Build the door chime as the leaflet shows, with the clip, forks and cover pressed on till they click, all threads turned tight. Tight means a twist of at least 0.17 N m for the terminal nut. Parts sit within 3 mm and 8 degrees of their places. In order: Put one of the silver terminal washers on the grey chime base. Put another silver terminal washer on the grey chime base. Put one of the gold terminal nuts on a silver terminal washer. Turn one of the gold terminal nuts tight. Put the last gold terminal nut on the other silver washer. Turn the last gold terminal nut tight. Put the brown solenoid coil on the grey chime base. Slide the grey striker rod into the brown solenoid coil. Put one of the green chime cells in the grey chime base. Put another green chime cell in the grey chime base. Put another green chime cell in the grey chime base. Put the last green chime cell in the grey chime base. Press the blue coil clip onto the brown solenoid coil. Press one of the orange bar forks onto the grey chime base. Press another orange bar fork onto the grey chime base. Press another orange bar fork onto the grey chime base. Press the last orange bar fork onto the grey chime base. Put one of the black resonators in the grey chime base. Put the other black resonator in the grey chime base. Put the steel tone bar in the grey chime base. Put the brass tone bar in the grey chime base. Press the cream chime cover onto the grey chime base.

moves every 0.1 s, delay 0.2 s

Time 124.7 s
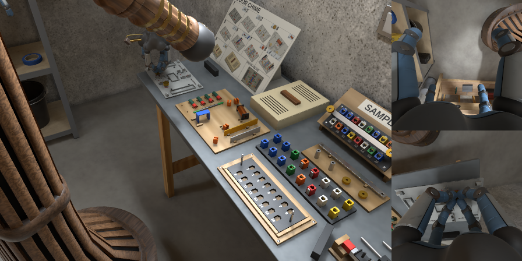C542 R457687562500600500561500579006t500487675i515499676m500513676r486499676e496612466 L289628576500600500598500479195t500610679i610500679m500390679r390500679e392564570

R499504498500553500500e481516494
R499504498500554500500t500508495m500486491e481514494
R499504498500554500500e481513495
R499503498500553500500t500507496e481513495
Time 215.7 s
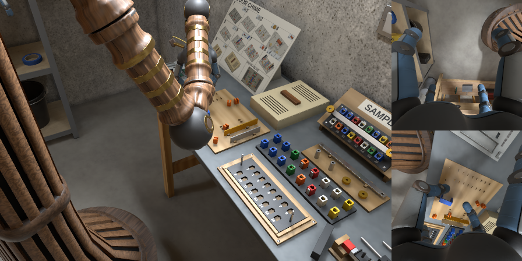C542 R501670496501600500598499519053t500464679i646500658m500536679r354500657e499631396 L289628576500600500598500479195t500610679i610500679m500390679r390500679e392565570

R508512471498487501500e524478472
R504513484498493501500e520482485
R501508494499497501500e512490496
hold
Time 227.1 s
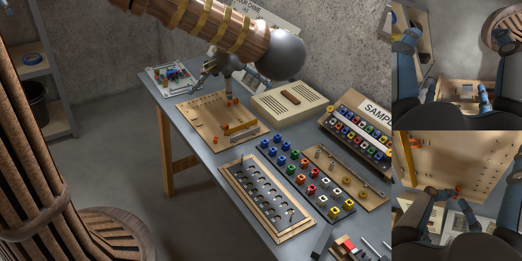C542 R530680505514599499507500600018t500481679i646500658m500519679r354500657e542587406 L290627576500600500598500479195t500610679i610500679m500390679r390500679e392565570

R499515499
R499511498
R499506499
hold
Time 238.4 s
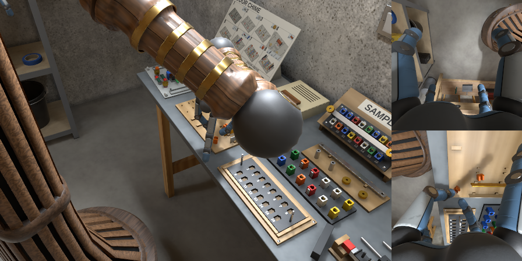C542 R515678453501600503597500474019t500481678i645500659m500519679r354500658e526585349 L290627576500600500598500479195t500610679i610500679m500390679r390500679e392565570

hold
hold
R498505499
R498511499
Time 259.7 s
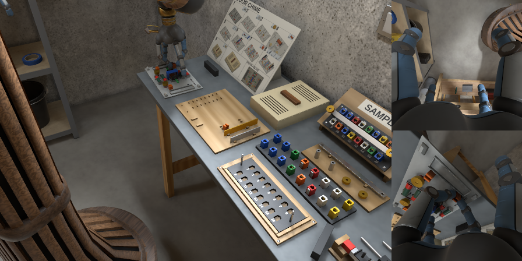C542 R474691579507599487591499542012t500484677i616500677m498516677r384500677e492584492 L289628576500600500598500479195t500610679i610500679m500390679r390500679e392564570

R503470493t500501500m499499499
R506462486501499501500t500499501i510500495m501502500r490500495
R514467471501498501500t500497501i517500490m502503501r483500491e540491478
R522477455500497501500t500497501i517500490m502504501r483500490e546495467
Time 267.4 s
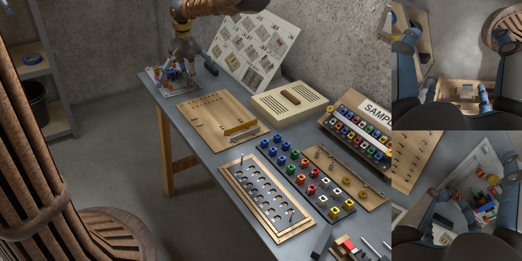C542 R490686543506600501457502590012t500485679i627500672m500516679r373500672e533572460 L289627576500600500598500479195t500610679i610500679m500390679r390500679e392564570

hold
hold
hold
hold
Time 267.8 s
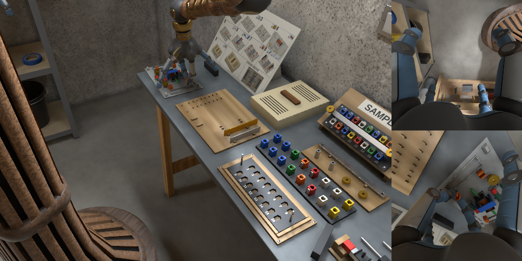C542 R490686543506600502457501590012t500485679i627500672m500516679r373500672e533572460 L289628576500600500598500479195t500610679i610500679m500390679r390500679e392565570

R502501498502500501500
R502503498503501502500
R502505498
R501506498
R500504498
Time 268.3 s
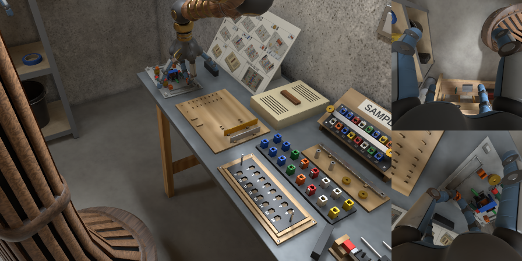C542 R490687543505600504458499591012t500485679i627500672m500516679r373500672e534573458 L289628576500600500598500479195t500610679i610500679m500390679r390500679e392565570

hold
R500502499
hold
R500501498
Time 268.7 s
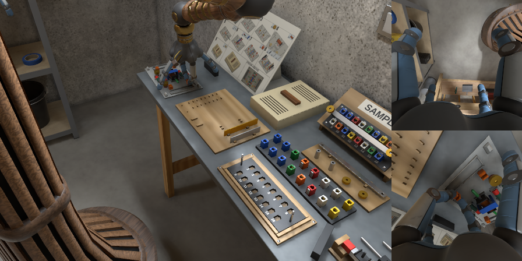C542 R491688543505600504458498591012t500485679i627500672m500516679r373500672e533574457 L289628576500600500598500479195t500610679i610500679m500390679r390500679e392565570

R500497498
R500494498
R500495499
hold
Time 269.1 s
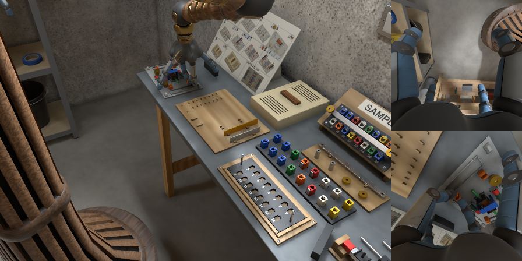C542 R491688543505600504458498591012t500485679i627500672m500516679r373500672e534573457 L289628576500600500598500479195t500610679i610500679m500390679r390500679e392565570

hold
hold
R500500499
R500502499
R500504499
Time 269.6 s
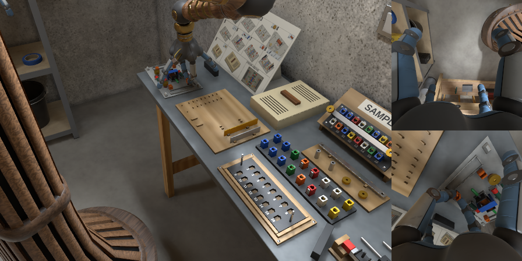C542 R491687543505600504458498591012t500485679i627500672m500516679r373500672e534573457 L289628576500600500598500479195t500610679i610500679m500390679r390500679e392565570

R500505498501500501500
R500503498
hold
hold
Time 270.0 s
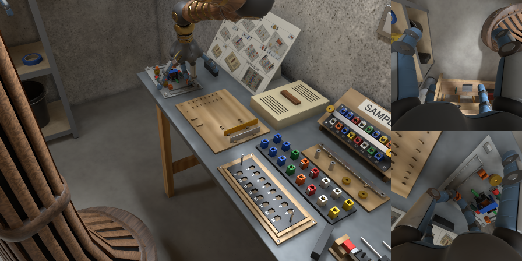C542 R491688543504600505458498591012t500485679i627500672m500516679r373500672e534574457 L289628576500600500598500479195t500610679i610500679m500390679r390500679e392565570

hold
Rt500502499m500497498
Rt500501500m500499500
Rt500499500m500501500
Rt500498500m500501500
Rt500497499m500502499
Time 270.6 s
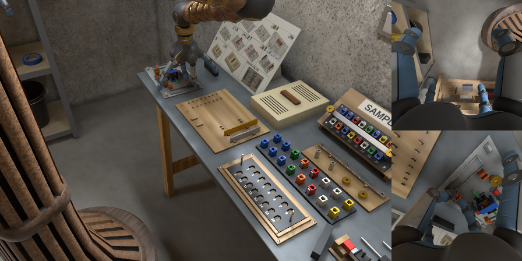C542 R491689543504600505458497591013t500484679i627500672m500517680r373500672e534574456 L289628576500600500598500479195t500610679i610500679m500390679r390500679e392565570

Rt500497500m500503500
Rt500498500i503500498m500503500r497500498
Ri511500493r489500493
R500495499i514500490m500500499r486500490
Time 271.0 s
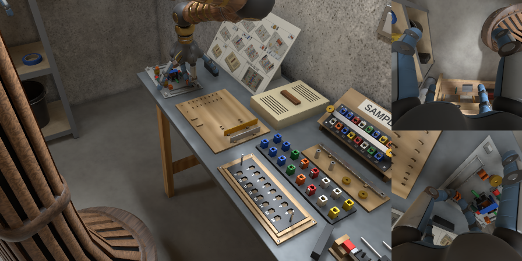C542 R491689543504600505458497591019t500481679i627500672m500519679r373500672e534574456 L289628576500600500598500479195t500610679i610500679m500390679r390500679e392565570

R500488499i513500490r487500490e501492504
R500487499t500505500i510500492m500494500r490500492
R500493499m500495500
Rt500505500m500495500
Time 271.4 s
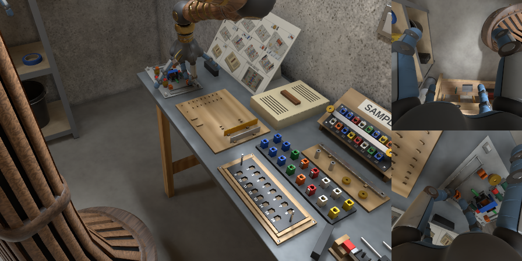C542 R491686543504600505458497591020t500481679i641500661m500520679r358500661e535572457 L289628576500600500598500479195t500610679i610500679m500390679r390500679e392565570

R500499499t500505500m500494500
Rt500505500m500495500
Rt500505500m500494500
Rt500506500m500494500
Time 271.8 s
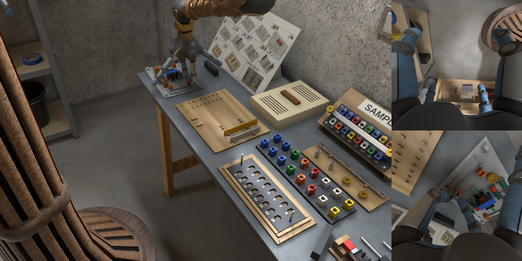C542 R491685543504600505458497591008t500487679i646500658m500514679r354500657e535571457 L289628576500600500598500479195t500610679i610500679m500390679r390500679e392565570

Rt500503498i499500501m500495497r501500501
R500500498t500505497i496500504m500492495r504500504
R500503498i494500505m500493496r506500505
R500505499i494500505r506500505
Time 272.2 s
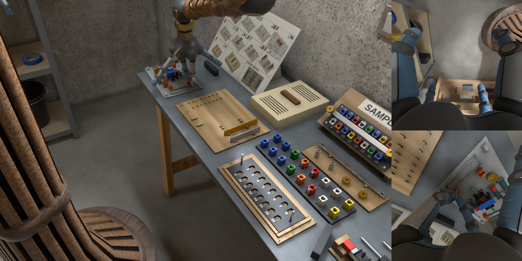C542 R491685543504600505458497591000t500492679i646500658m500509680r354500658e535571457 L289628576500600500598500479195t500610679i610500679m500390679r390500679e392565570

R500506499i495500504r505500504
R500507498t500505498i495500504m500492496r505500504
R501510498i495500504r505500504
R501512499i495500503r505500503
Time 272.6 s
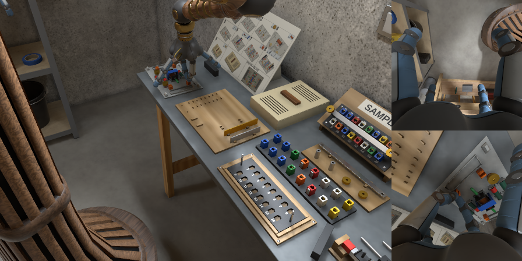C542 R490686543504600505458497591000t500493678i639500663m500508679r361500663e534572457 L289628576500600500598500479195t500610679i610500679m500390679r390500679e392565570

R501514499
R501516498i497500502r503500502
Ri494500503r506500503
hold
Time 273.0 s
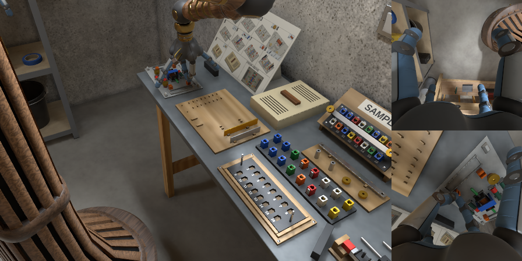C542 R490686543504600505458497591000t500493679i633500668m500508679r367500668e534573457 L289628576500600500598500479195t500610679i610500679m500390679r390500679e392565570

hold
R501506498t500506497i501500500m500490495r499500500
R501497498i503500499r497500499
R500493498i504500498r496500498
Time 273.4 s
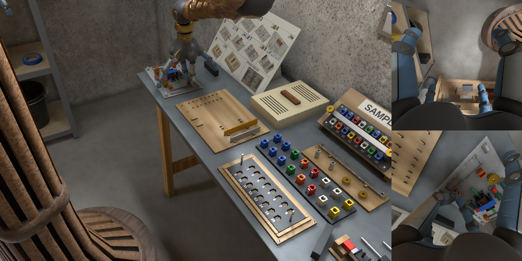C542 R490686543504600505458497591000t500493679i627500671m500508679r373500671e534573457 L289628576500600500598500479195t500610679i610500679m500390679r390500679e393565570

R500491498500500500500e501493503
R499489497t500507496i501500499m500489494r499500499
R499486498t500508496i499500501m500487493r501500501
R499483498t500509495i497500502m500486492r503500502
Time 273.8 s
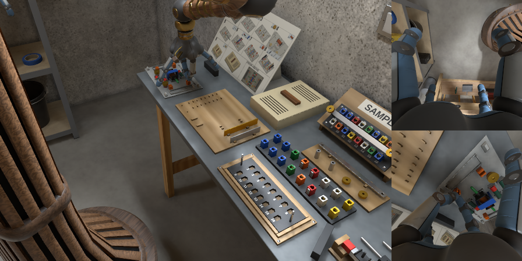C542 R491685544504600505458497591000t500493679i631500669m500508679r369500669e535571456 L290628576500600500598500479195t500610679i610500679m500390679r390500679e392565570

R500482499i496500503r504500503
R501488499i497500502r503500502
Rt500510494i498500501m500485491r502500501
Rt500504497i495500503m500493496r505500503
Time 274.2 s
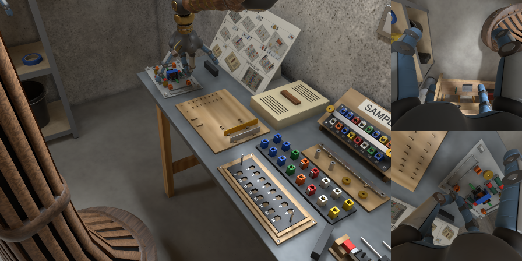C542 R490678543504600505458497591000t500493679i628500671m500508679r372500671e537568456 L289627576500600500598500479195t500610679i610500679m500390679r390500679e392565570

Rt500502498i499500500m500496497r501500500
Ri502500498r498500498
Rt500502498i504500497m500496497r496500497
R500499499t500487505i501500500m500511504r499500500
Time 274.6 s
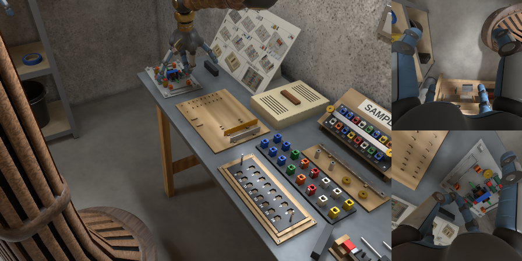C542 R491677543504600505458497591000t500492679i624500673m500508679r376500673e537567456 L289628576500600500598500479195t500610679i610500679m500390679r390500679e392565570

Rt500455512i493500504m500542511r507500504
Rt500423507i486500506m500582506r514500506
Rt500424497i484500507m500579499r516500507
Rt500447490i490500504m500561490
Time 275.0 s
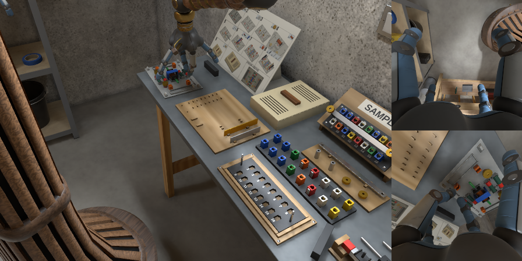C542 R491676543504600504458497591029t500474686i626500672m500522684r374500672e537567456 L289628576500600500598500479195t500610679i610500679m500390679r390500679e392565570

Rt500473492i495500502r505500502
Rt500486495m500514494
Rt500494497
R501500499500499500500t500507499i497500500m500499499r503500500
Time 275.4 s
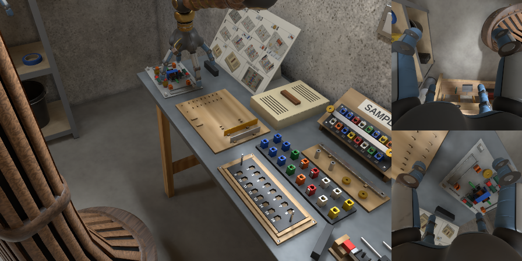C542 R491676543504600504458497591192t500394681i611500679m500605682r390500679e537567456 L289628576500600500598500479195t500610679i610500679m500390679r390500679e392565570

R505500504500497500500t500514500i491500500m500492499r508500500
R509499510500494500500t500513500i488500500m500489500r512500500
R512499513500491500500t500508500i489500500m500489500r511500500e496495509
R513499514499490500500t500505500i489500500m500489500r511500500e495495510
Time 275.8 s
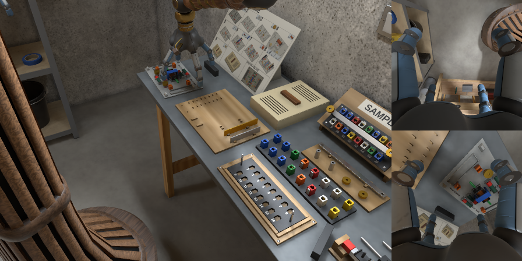C542 R492677545504600504455498589183t500400679i603500679m500603679r397500679e536567457 L289628576500600500598500479195t500610679i610500679m500390679r390500679e392565570

R513499515499489501500t500504500i489500500m500489500r511500500e494497511
R513499515500488501500t500504500i489500500m500489500r511500500
R513499514500487500500t500506500i489500500m500489500r511500500
R513499514499487500500t500507500i489500500m500489500r511500500
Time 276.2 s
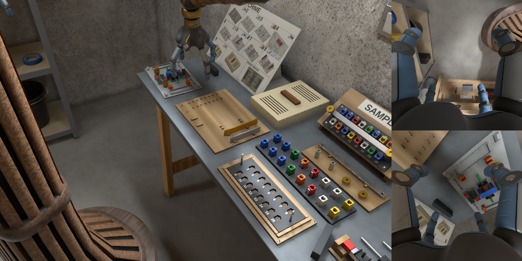C542 R497677551502600503443498582164t500407679i590500679m500591679r410500679e535565460 L289628576500600500598500479195t500610679i610500679m500390679r390500679e392565570

R514499515500487500500t500508500i488500500m500489500r511500500
R513499515500487500500t500509500i488500500m500489500r511500500
R513499514499488500500t500509500i488500500m500489500r511500500e490499514
R514500514499488500500t500509500i488500500m500488500r512500500e489499515
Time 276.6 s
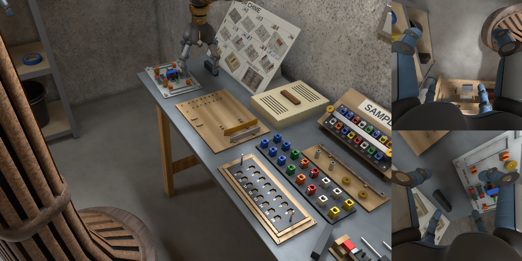C542 R503677558501600503427499569142t500416679i576500679m500577679r423500679e533565464 L289628576500600500598500479195t500610679i610500679m500390679r390500679e392565570

R514500514500488500500t500509500i488500500m500488500r512500500
R513500514500489500500t500509500i488500500m500488500r512500500
R513501514500490499500t500511500i488500500m500488500r513500500
R513502514500491499500t500512500i487500500m500487500r513500500
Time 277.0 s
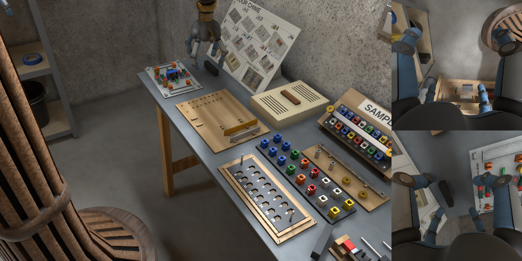C542 R509677565500600501416499554116t500427679i562500679m500563679r437500679e529564469 L289628576500600500598500479195t500610679i610500679m500390679r390500679e392565570

R510505511500492500500t500513500i487500500m500487500r513500500
R507508506500494500500t500513500i487500500m500487500r513500500
R503505502t500513499i487500499m500487499r513500499
R502501500t500514499i494500499m500494499r507500499
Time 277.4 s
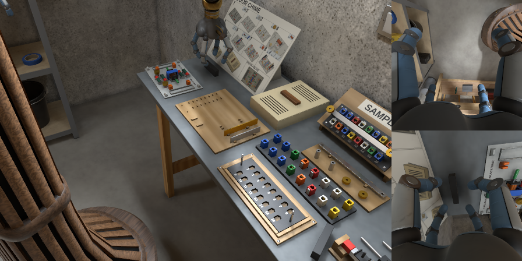C542 R515678571500600500409500541086t500442679i546500679m500548679r453500679e524567474 L289628576500600500598500479195t500610679i610500679m500390679r390500679e392565570

Rt500513500i495500500m500494500r505500500
R500499498t500505500i499500500m500499500r501500500
Rt500502499i492500498m500492498r508500498
Rt500503500i499500500m500498500r501500500
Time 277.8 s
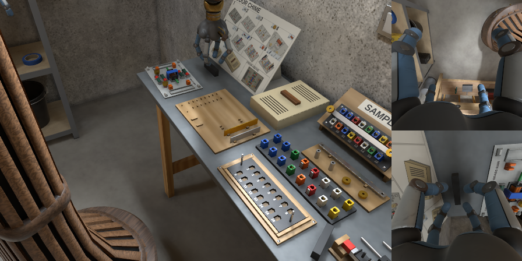C542 R516680572500600500408500539057t500460679i536500679m500537679r464500679e523568475 L289628576500600500598500479195t500610679i610500679m500390679r390500679e392565570

Rt500503499i498500499m500497499r503500499
Rt500507498i493500497m500493497r507500497
R500502499500499500500t500502501i502500501m500501501r498500501
R500507500500498500500t500501500i498500500m500497500r502500500
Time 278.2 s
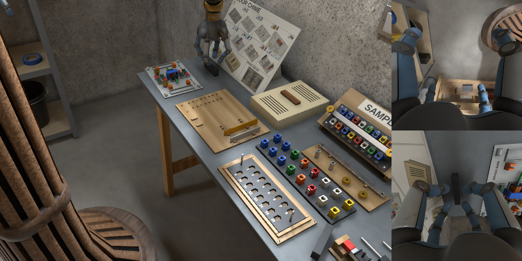C542 R516680572500600500408500539049t500464678i532500678m500532678r468500678e523568475 L289628576500600500598500479195t500610679i610500679m500390679r390500679e392565570

R500512500500496500500t500499501i505500502m500505502r495500502
R500515499500495500500e488509507
R500515498501495499500e490508507
R500510498501496499500
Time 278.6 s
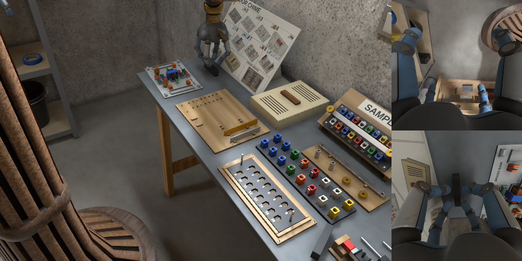C542 R516683572500600500407500535044t500467678i530500678m500530678r470500678e521570476 L289628576500600500598500479195t500610679i610500679m500390679r390500679e392565570

R500506498
hold
hold
Rt500502500i498500500m500497500r503500500
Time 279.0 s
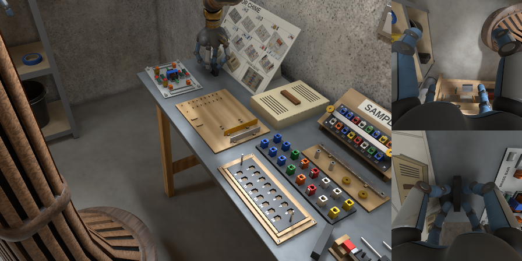C542 R516689572500600500405500530048t500466679i533500679m500534679r467500679e519572477 L289628576500600500598500479195t500610679i610500679m500390679r390500679e392564570

Rt500504500i496500500m500495500r505500500
Rt500504500i495500500r505500500
Rt500504500i495500500m500495500r505500500
Rt500504500i495500500m500495500r505500500
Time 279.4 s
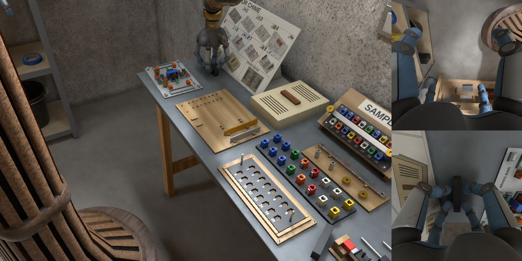C542 R516689572501600500405500530042t500469679i531500679m500530679r470500679e519572477 L289628576500600500598500479195t500610679i610500679m500390679r390500679e392564570

Rt500504500i495500500m500495500r505500500
Rt500504500i495500500m500495500r502500500
Rt500501500i498500499m500497499r503500499
Rt500504498i493500496m500492496r509501496
Rt500508495i487499493m500487492r514501492
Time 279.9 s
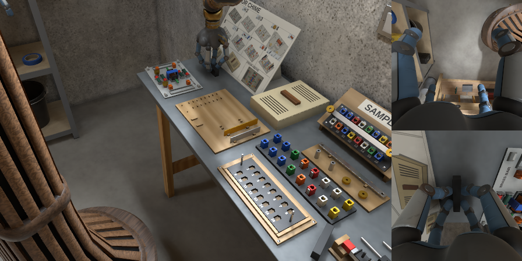C542 R516689572501600500405500530033t500474679i526500679m500526680r474500680e519572477 L289628576500600500598500479195t500610679i610500679m500390679r390500679e392564570

Rt500510495i486499493m499486492r515501492
R500496498i488498494m497487494
R500493498t500508496m496489495r512503495
R500488498i488497494
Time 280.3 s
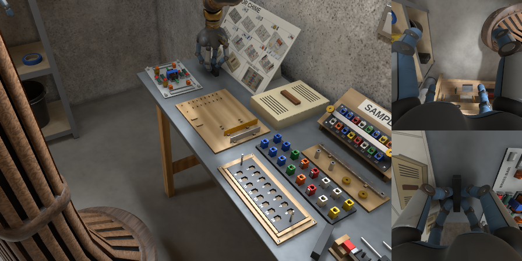C542 R516689572501600500405500530028t500476678i523502678m502523677r477498677e519572477 L289628576500600500598500479195t500610679i610500679m500390679r390500679e392564570

R500485498i488496494
R501489499
hold
Rr512504494
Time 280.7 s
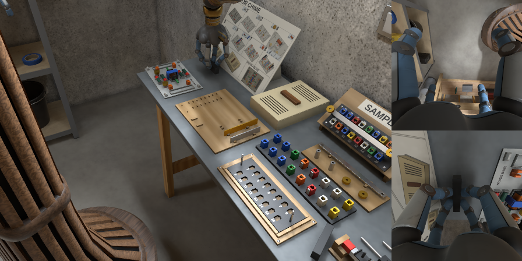C542 R516685572501600500405500530028t500476678i523502678m502523678r477498678e521570476 L289628576500600500598500479195t500610679i610500679m500390679r390500679e392564570

hold
R499497497i488495494m495489494r512505494
R497487494500497500500
R493479488500491500500
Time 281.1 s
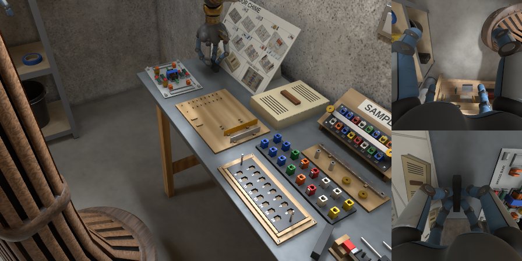C542 R516684572501600500405500530028t500476678i523502678m502523678r477498678e521570476 L289628576500600500598500479195t500610679i610500679m500390679r390500679e392564570

R481481474500477501500e518486487
R470487461499462501500i488494494e521485481
R467493456499454500500e518489482
R467498457499452500500e514491484
